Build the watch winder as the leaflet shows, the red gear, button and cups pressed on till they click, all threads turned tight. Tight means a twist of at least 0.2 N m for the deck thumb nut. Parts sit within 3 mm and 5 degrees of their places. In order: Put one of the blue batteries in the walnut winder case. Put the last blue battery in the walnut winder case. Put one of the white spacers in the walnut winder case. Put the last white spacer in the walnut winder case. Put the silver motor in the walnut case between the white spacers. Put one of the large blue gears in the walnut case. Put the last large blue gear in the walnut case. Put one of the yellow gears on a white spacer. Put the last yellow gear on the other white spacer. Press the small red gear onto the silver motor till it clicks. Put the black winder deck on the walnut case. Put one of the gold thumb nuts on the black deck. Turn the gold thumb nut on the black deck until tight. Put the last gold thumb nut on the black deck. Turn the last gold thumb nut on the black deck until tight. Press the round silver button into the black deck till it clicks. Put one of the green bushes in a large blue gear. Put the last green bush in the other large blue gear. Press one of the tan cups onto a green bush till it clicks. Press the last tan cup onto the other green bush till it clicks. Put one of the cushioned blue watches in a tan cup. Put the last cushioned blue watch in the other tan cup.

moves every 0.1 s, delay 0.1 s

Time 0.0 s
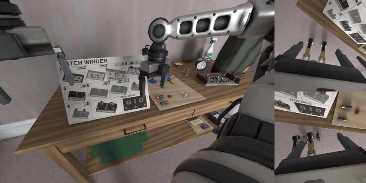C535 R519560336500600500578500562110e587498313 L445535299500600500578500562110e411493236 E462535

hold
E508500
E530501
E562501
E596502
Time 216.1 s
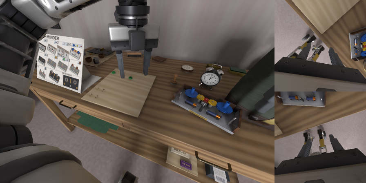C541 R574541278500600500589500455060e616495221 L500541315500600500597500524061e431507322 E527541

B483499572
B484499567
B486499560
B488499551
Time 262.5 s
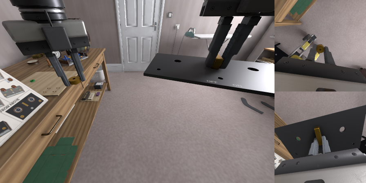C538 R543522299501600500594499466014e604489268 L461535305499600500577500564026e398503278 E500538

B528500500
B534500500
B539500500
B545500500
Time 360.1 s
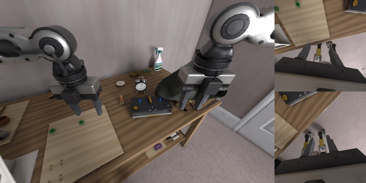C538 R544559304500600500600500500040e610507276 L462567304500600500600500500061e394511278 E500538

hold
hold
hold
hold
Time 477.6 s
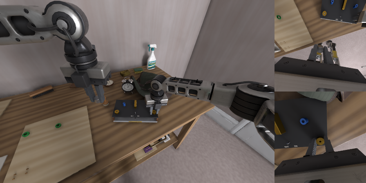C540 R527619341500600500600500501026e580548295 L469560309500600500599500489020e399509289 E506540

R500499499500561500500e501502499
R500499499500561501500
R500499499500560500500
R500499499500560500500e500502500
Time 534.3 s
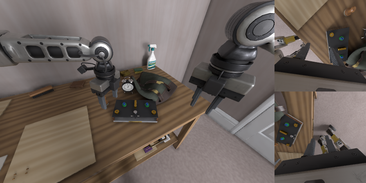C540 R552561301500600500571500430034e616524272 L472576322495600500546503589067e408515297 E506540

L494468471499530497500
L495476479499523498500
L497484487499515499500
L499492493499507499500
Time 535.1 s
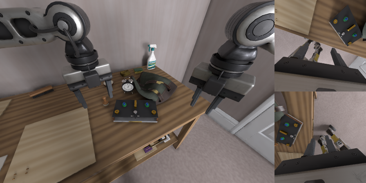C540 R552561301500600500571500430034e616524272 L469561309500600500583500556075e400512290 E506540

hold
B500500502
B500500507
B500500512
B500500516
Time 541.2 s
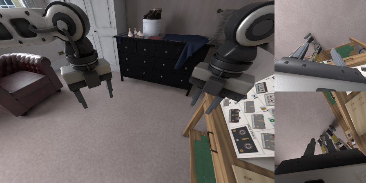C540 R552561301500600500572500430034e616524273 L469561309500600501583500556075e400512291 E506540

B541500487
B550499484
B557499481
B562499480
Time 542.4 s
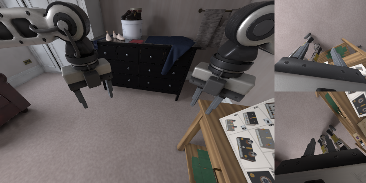C541 R552561301500600500571500430034e616524272 L470561309500600500583500556075e400512290 E506540

L499499498 B512500496
B505500499
B505500500
R500500500 B512500500
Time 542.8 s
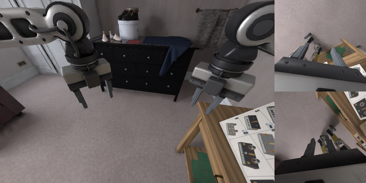C541 R552561301500600500571500430034e616524272 L469561309500600500583500556075e400512290 E506540

B520500500
B527500500
B532500500
B537500500
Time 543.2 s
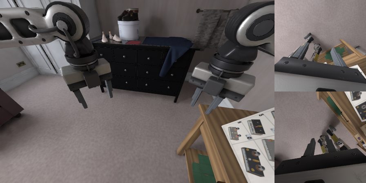C540 R552561301500600501571500430034e616524272 L469561309500600501583500556075e400512290 E506540

B543500500
B548500499
B552500499
B556500500
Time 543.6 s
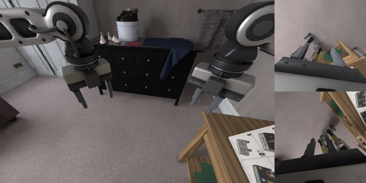C540 R552561301500600501571500430034e616524272 L469561309500600501583500556075e400512290 E506540

B560500500
B564500499
B567500499
B569500500
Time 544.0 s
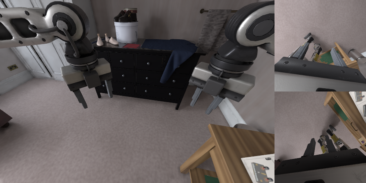C540 R552561301500600500571500430034e616524272 L469561309500600501583500556075e400512290 E506540

B571500500
B573500499
B574500499
B574500499
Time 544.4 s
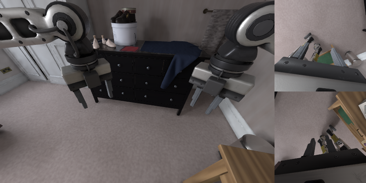C540 R552561301500600500571500430034e616524272 L469561309500600500583500556075e400512290 E506540

B574500499
B573500500
B572500500
B571500499
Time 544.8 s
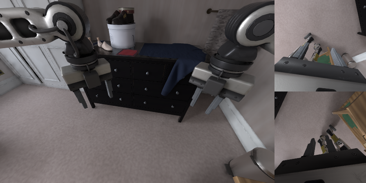C540 R552561301500600500571500430034e616524272 L469561309500600500583500556075e400512290 E506540

B568500499
B565500500
B562500500
B559500499
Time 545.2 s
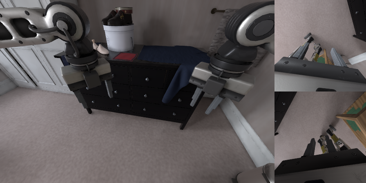C541 R552561301500600500571500430034e616524272 L469561309500600500583500556075e400512290 E506540

B554500499
B550500500
B545500500
B540500500
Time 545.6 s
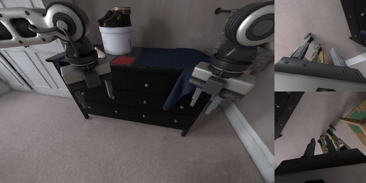C541 R552561301500600500571500430034e616524272 L469561309500600500583500556075e400512290 E506540

B534500499
B528500499
B522500500
B516500500
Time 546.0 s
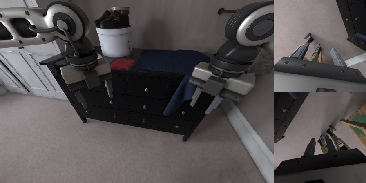C541 R552561301500600500571500430034e616524272 L469561309500600500583500556075e400512290 E506540

B510500500
hold
B502500497
B504500492
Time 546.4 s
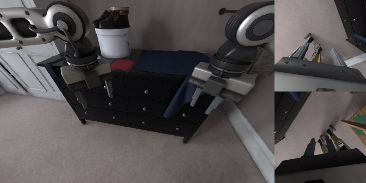C541 R552561301500600500571500430034e616524272 L469561309500600500583500556075e400512290 E506540

B508500486
B511500481
B513500475
L501500500 B516499469
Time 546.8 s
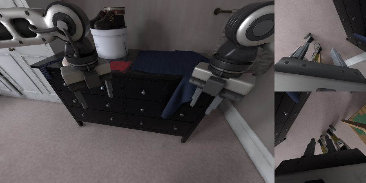C540 R552561301500600500571500430034e616524272 L469561309500600500583500556075e400512290 E506540

R501500500 B519499464
B521499459
B523499454
B526499449
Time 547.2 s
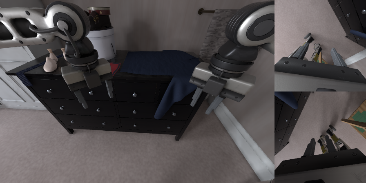C540 R552561301500600500571500430034e616524272 L470561309500600500583500556075e400512290 E506540

B529499444
B531498440
B533498436
R501500499 L501500500 B534498432
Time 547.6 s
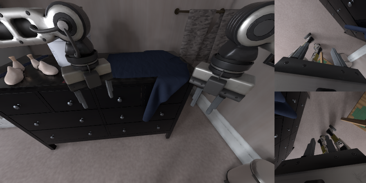C540 R552561301500600500571500430034e616524272 L470561309500600500583500556075e400512290 E506540

B536498428
B538497425
B540497423
B541497421
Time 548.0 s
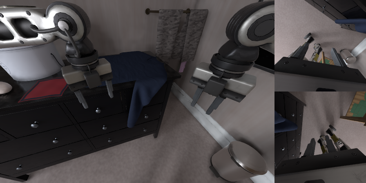C540 R552561301500600500571500430034e616524272 L470561309500600500583500556075e400512291 E506540

B542497418
B542497416
B543497415
B544496415
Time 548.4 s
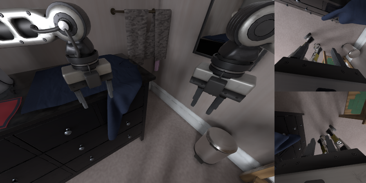C540 R552561301500600500571500430034e616524272 L470561309500600500583500556075e400512290 E506540

B544496414
B544496413
B544497413
B544497414
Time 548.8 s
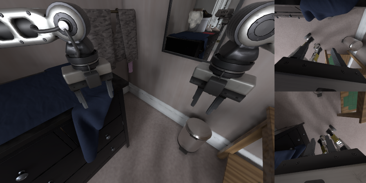C540 R552561301500600500571500430034e616524272 L470561309500600500583500556075e400512290 E506540

B543497415
B543497417
B542497419
B541497420
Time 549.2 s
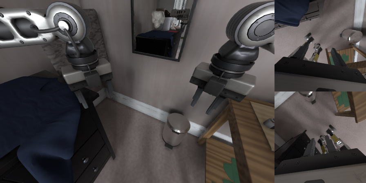C540 R552561301500600500571500430034e616524272 L470561309500600500583500556075e400512290 E506540

B539497422
B538497425
B536497429
B535498433
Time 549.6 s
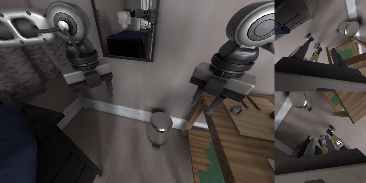C540 R552561301500600500571500430034e616524272 L470561309500600500583500556075e400512290 E506540

B533498436
B531498440
R500500500 B528499444
B526499449
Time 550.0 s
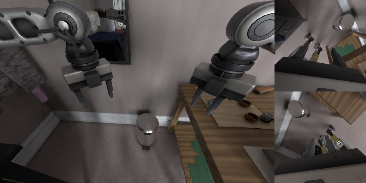C541 R552561301500600500571500430034e616524271 L470561309500600500583500556075e400512290 E506540

B523499454
B521499459
B519499464
B516500469
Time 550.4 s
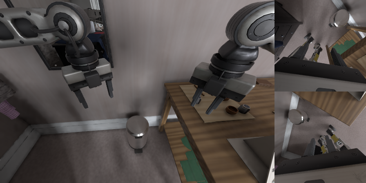C541 R552561301500600500571500430034e616524272 L470561309500600500583500556075e400512290 E506540

L499500500 B513500474
R499500500 B510500480
B507500486
B504500492
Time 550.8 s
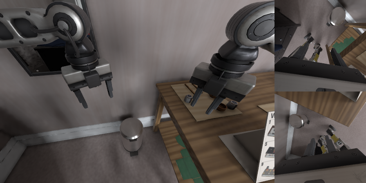C540 R552561301500600500571500430034e616524272 L469561309500600500583500556075e400512290 E506540

hold
hold
hold
B505500500
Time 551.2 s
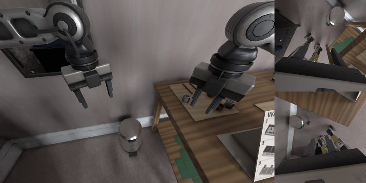C540 R552561301500600500571500430034e616524272 L469561309500600500583500556075e400512290 E506540

B517500502
B532500505
B545500508
B554501509
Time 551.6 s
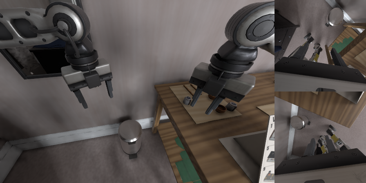C540 R552561301500600501571500430034e616524273 L469561309500600501583500556075e400512291 E506540

B559501510
B560501510
B556500510
B549500509
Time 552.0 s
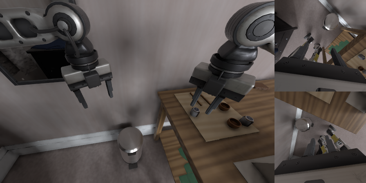C540 R552561301500600500571500430034e616524272 L469561309500600500583500556075e400512290 E506540

B538500507
B524500504
B509500502
hold
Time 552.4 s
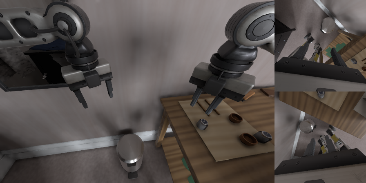C541 R552561301500600500571500430034e616524271 L469561309500600500583500556075e400512290 E506540

hold
hold
hold
hold
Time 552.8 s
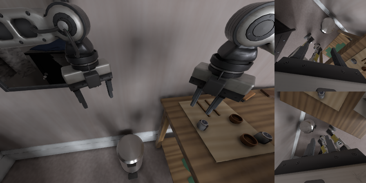C540 R552561301500600500571500430034e616524272 L469561309500600500583500556075e400512290 E506540

hold
E492499
E469498
E436497
E404496
